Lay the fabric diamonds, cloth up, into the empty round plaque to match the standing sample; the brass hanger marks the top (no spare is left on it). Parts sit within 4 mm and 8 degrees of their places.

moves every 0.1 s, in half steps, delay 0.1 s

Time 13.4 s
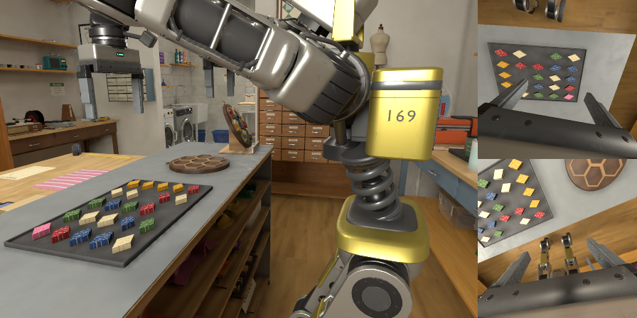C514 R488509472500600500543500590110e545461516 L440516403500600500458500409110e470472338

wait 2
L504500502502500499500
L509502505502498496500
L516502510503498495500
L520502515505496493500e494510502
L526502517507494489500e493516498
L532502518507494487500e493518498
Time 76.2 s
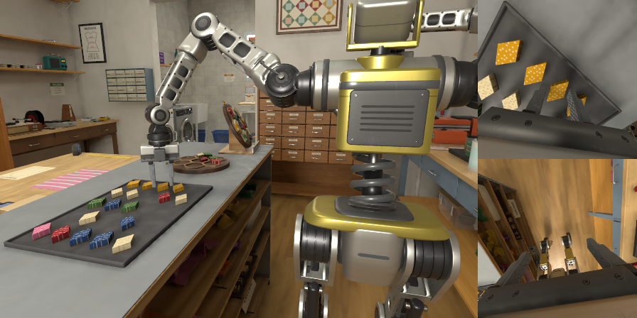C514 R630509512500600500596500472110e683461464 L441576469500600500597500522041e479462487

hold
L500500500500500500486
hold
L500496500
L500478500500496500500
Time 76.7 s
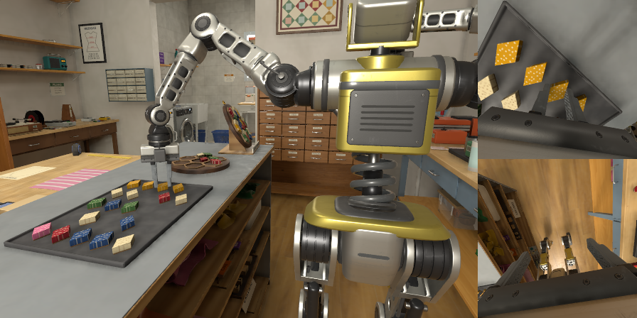C514 R630509512500600500596500472110e683461464 L441576469500600500597500522029e479462487

L501460504500492500500
L503450526500482500500
L503450552500472500500
L505460580500468500500
L507474599500466500500
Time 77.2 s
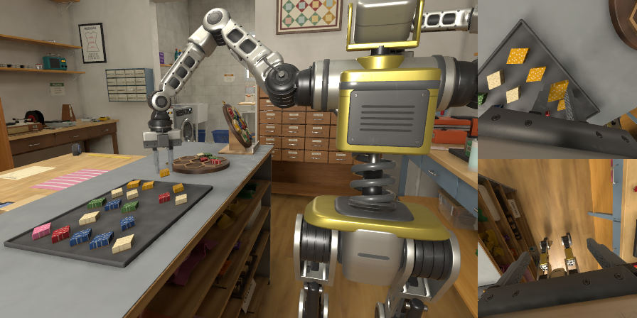C514 R630509512500600500596500472110e683461464 L442565479500600500591500540029e490458495

L509486608500466500500
L507492609500466500500
L507494609502466499500
L507494609502466499500
L507494609502466499500
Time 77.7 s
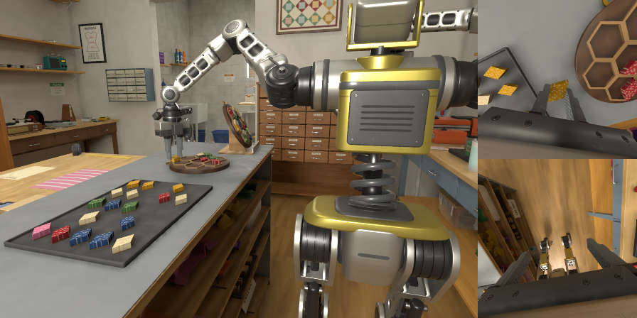C514 R630509512500600500596500472110e683461464 L445562508500600500574500567029e503465509

L507494609500466500500
L507494609501466502500
L507496609501466502500
L507498609500466500500
L508500606502466499500
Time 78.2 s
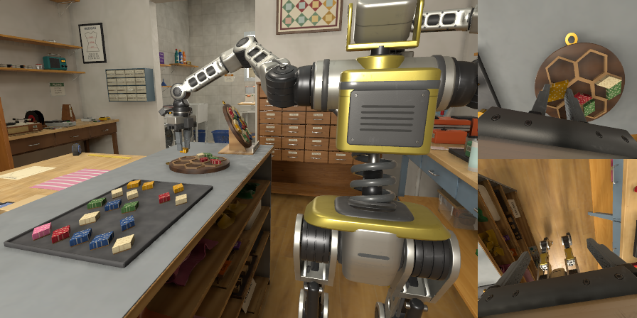C514 R630509512500600500596500472110e683461464 L447561538500600499550501586029e510477518

L505506596503466500500
L503512582501466502500
L504522556500466500500
L502526534502466499500
L500524516503474500500
